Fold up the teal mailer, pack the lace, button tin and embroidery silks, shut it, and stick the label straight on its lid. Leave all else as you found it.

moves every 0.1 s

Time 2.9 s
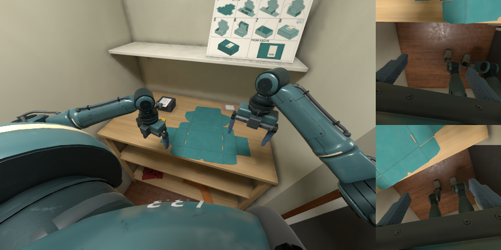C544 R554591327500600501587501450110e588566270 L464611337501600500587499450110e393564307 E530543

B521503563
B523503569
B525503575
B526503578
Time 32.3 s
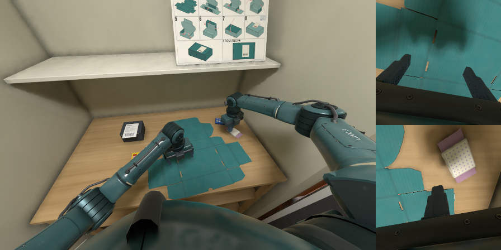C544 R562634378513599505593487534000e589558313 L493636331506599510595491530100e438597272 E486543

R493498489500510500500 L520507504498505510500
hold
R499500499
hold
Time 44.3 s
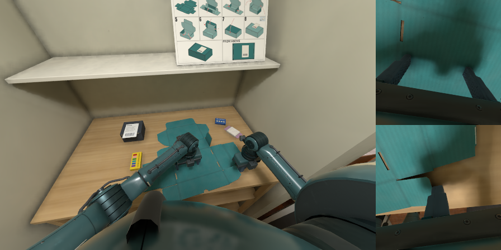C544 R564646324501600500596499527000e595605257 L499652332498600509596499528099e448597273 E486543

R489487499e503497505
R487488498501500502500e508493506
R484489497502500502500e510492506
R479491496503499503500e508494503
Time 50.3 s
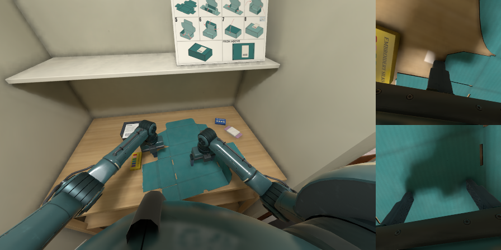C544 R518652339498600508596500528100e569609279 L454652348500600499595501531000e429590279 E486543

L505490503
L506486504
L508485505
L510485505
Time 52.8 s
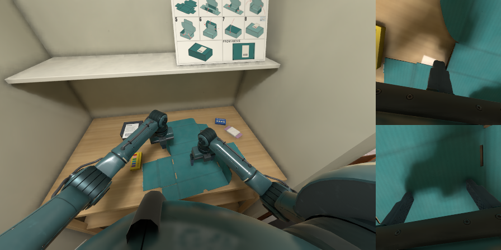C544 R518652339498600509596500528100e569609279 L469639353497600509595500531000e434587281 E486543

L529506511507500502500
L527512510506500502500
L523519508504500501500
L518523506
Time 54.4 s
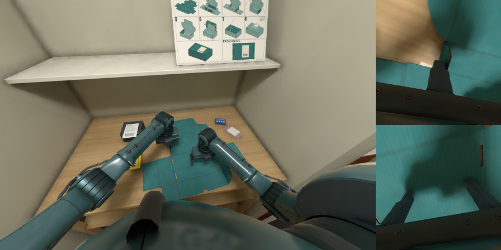C544 R518652339498600509596500528100e569609279 L472638353495598517595499531000e437588280 E486543

L485499478498500500500
L493504462496500499500
L498507452495500499500
L498507450495500499500
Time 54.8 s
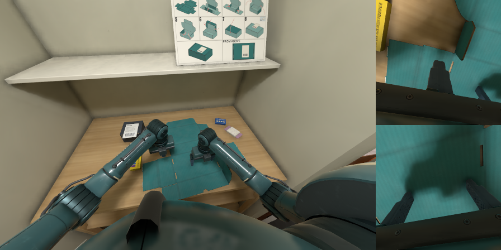C544 R518652339498600509596500528100e569609279 L469639337496599512595500530000e427595272 E486543

L498507449495500499500
L498507448495500499500
L498507448495500498500
L498507448495500498500e483513469
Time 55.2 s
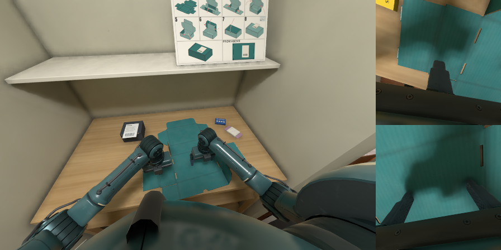C544 R518652339498600509596500528100e569609279 L467641314499600506595499530000e419604259 E486543

L498507448495499499500e483511469
L498509450495500499500
L500518465496500499500
L502527483
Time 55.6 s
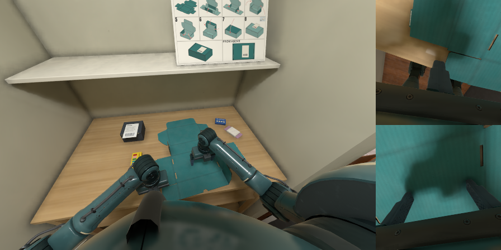C544 R518652339498600509596500528100e569609279 L467647297500600501595500530000e414608247 E486543

L503527495
L501520500499500500500
L500511501
hold
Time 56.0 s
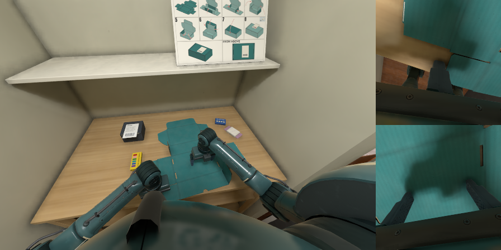C544 R518652339498600509596500528100e569609279 L467653296500600500595500531000e414609244 E486543

hold
R500510500 L503503502500501500500
R500512500 L505501502500502500500
L508501503500502500500
L507500503
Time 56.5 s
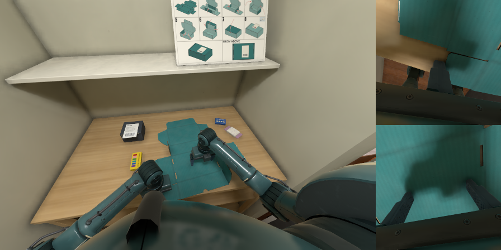C544 R518652339498600509596500528100e569609279 L469653297500600500596500529000e415609245 E486543

L506495503
L505490503
L506486503
L508484504
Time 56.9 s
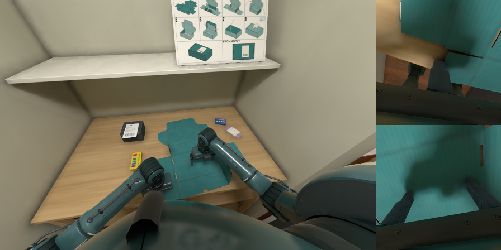C544 R518652339498600509596500528100e569609279 L470649297499600500596501529000e416609247 E486543

L510484505
L512485505
R501513500 L515486506501500499500
L517487507503500499500
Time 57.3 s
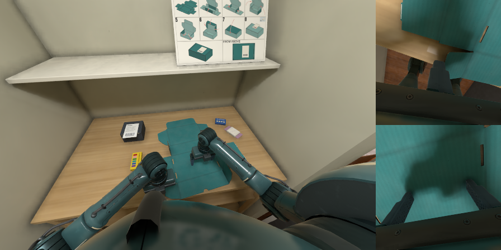C544 R519652340498600509596500528100e569609280 L473642298498600500596502529000e419608250 E486543

L522489509505501499500
L526493510507501500500
L532499512508500500500
L531502511507500501500
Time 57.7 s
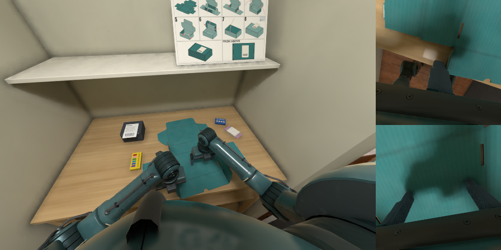C544 R518652339498600509596500528100e569609279 L484639301497600509596500528000e426608254 E486543

L530505510507500501500
L528511510507500501500e518499508
L523517508504500501500
L517522507
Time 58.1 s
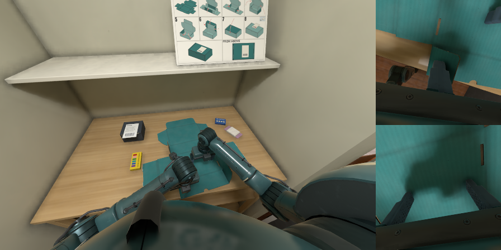C544 R518652340498600509596500528100e569609279 L494644304495598517596500528000e434608257 E486543

L511523505
L506520503
L501512501
L499502501
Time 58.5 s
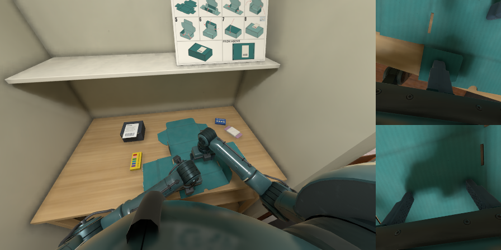C544 R518652340498600509596500528100e569609280 L497650305495598517596500528000e437609256 E486543

L498494500
L496486500
L493480499
L489479498
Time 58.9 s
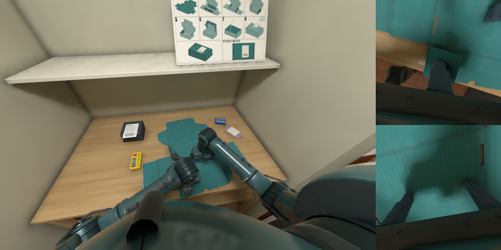C544 R518652340498600509596500528100e569609279 L495644304495599517596500528000e435609257 E486543

L485481497
L482485496
L479490495
L479493495500502501540
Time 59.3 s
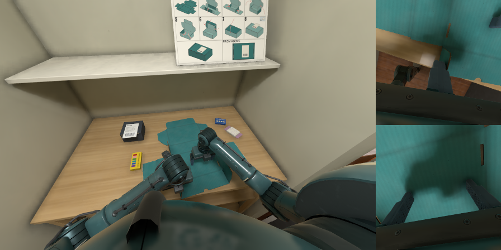C544 R518652340498600509596500528100e569609279 L487638302495598517596500528000e430608256 E486543

L485491497500514503540e481493505
L494487500500527506540
L499486503500533507540
L502489503499535507540
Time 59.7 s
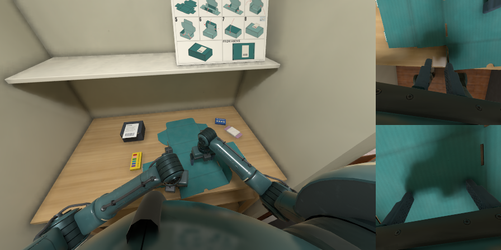C544 R518652340498600509596500528100e569609279 L484632301495598520599508490030e423604260 E486543

L502492503498535508540
L503495504498534507540e490478523
L504497504497534507540e489474526
L504498504497535507540e493476523
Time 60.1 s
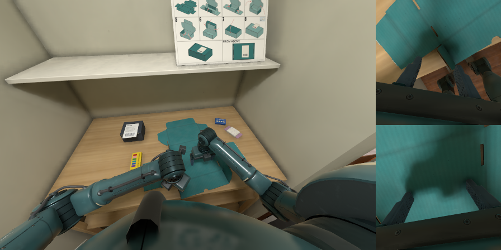C544 R518652340498600509596500528100e569609279 L485630302494598520580517442066e419595270 E486543

L505498504497534507540
L505497505498534507540
L505497505498535507500
L505498504497533506500
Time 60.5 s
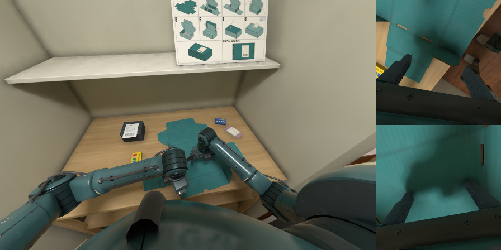C544 R518652340498600509596500528100e569609279 L487629303494598520539521410102e418588276 E486543

L503499503498520504500
hold
L500501501500501500500
hold
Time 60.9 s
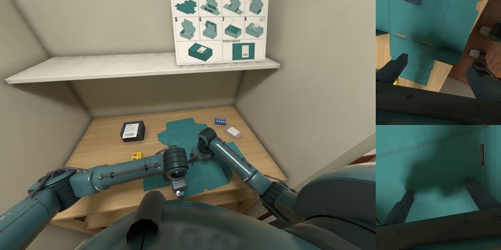C544 R518652340498600509596500528100e569609279 L488628304494598520527521406110e418585278 E486543

hold
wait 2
L500501503
hold
hold
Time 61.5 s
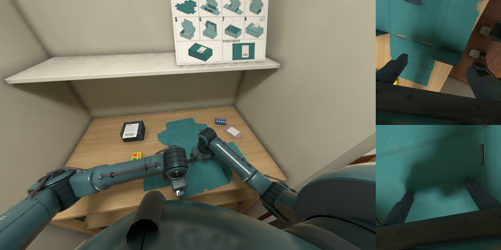C544 R518652340498600509596500528100e569609279 L488628304494598520528521406110e418585278 E486543

hold
L500515502
L500529503
L500534502499500501500
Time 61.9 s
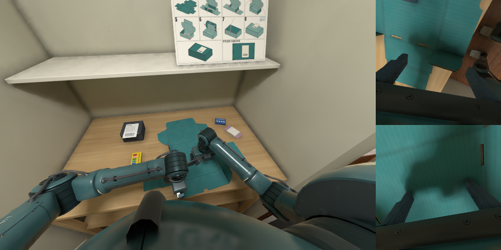C544 R518652340498600509596500528100e569609279 L488636304494598520528521406110e418587277 E486543

L500529503
L500518506
L498506509
L497493511
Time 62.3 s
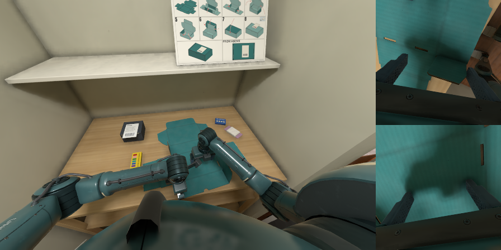C544 R518652340498600509596500528100e569609279 L487642306494598519527520406110e419589275 E486543

L497485512
L496482516
L495482520
L493484525501499500500
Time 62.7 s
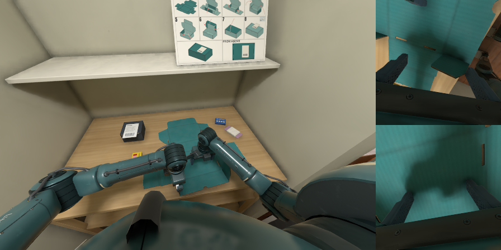C544 R518652340497599510596500527100e569609280 L486634312494598519527519406110e418586278 E486543

L492485530
R501513497 L490490535
L490496537
L489503535
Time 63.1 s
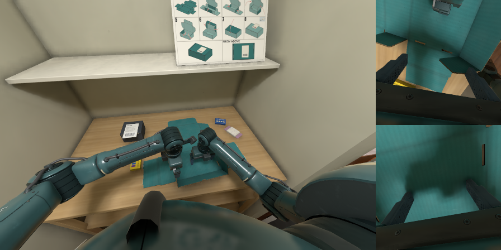C544 R518652340497599510596500527100e569609280 L483629324495598518528519406110e418581282 E486543

L490509532
L491513527
L493516521
L495515512
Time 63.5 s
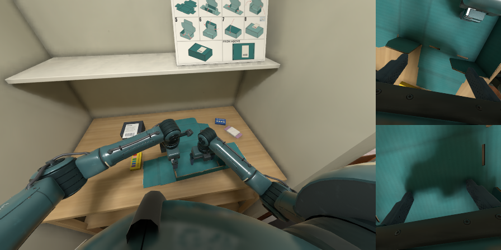C544 R518652340497599510596500527100e569609279 L481631334495598518528519406109e420579283 E486543

hold
L501505493
L504500482
L507498475e494502497
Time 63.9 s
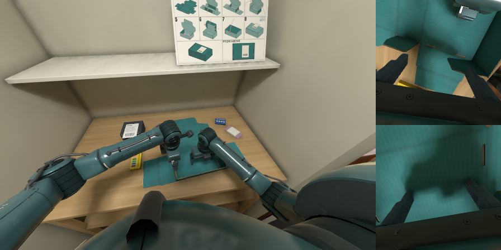C544 R518652340497599510596500527100e569609279 L482629330495598519528519406109e420579283 E486543

L508500473
L508503474
L507503477
L503493489499500500500
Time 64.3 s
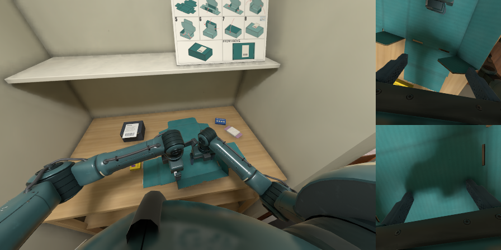C544 R518652340497599510596500527100e569609279 L485629319494598519528520406110e418581281 E486543

L498482503497500499500
L491488524493500498500
L486502541490500498500
L484510550491500498500
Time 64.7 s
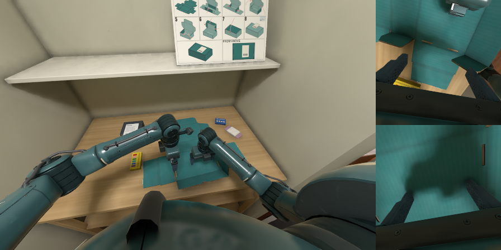C544 R518652340498600510596500527100e569609279 L481626331497600508528509405110e419577284 E486543

L484511552493500498500
L484514550496500498500
L486517546498500499500
L491523530
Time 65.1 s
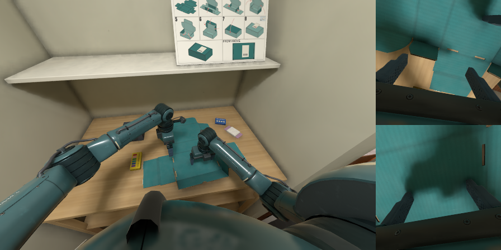C544 R518652340498600510596500527100e569609279 L475632350499600502529502404110e428573289 E486543

L496526515
L498520505
hold
hold
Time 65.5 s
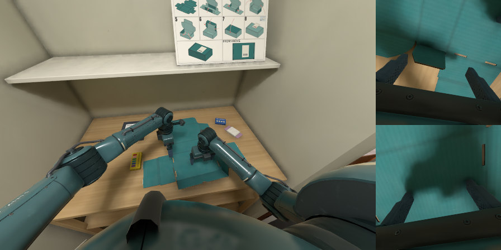C544 R518652340498600510596500527100e569609279 L474638352499600503529503404110e433574289 E486543

L501501501
L501504502
L502516505500502500500
L503527507499504500500
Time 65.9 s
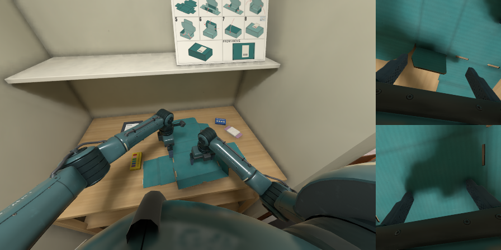C544 R518652340498600510596500527100e569609279 L474642353499600503527503404110e434575289 E486543

L503520503498503500500
L503505497497501499500
L502491493496500499500
L502483491494500499500
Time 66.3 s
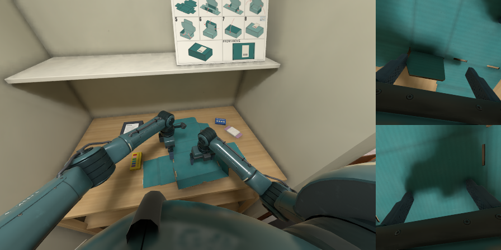C544 R518652340498600510596500527100e569609279 L475642352500600499525499403110e438575289 E486543

L504479488493500498500
L506480483493500498500
L507482477492500498500
L509484473491500498500e489499499
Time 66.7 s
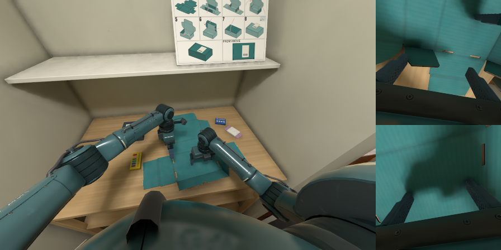C544 R518652340498600509596500528100e569609279 L477633345502600491525491404110e433574289 E486543

L511490468489500497500
L511496466489500497500
L510504466
L509511468494500499500
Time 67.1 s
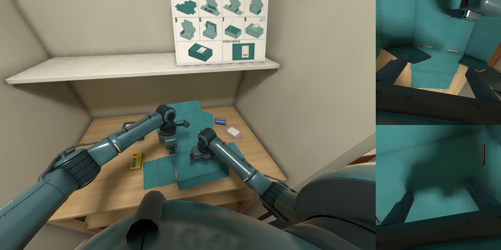C544 R518652340497600509596500528100e569609280 L481629333505599484525483405110e428576288 E486543

L507514473494500499500
L505514477493500499500
L504513481493501499500
L503511484
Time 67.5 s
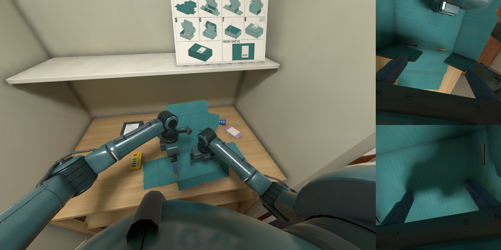C544 R518652340497600510596500528100e569609280 L483631325504598481524481405109e426580285 E486543

L501509490495500499500
hold
hold
hold
